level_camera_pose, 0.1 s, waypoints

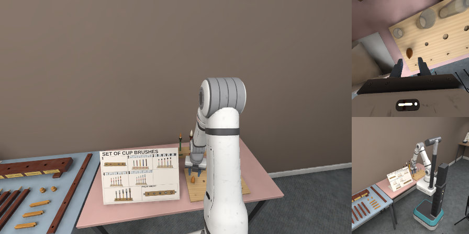R 107 708 461, 0 100 -1, 99 0 -17, 41. Base. Camera 819, 0 56 83, 100 0 0
R527677365500600499599500483041 B500500500

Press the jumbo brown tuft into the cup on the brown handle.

R526686366499600500599501483041 B499500500
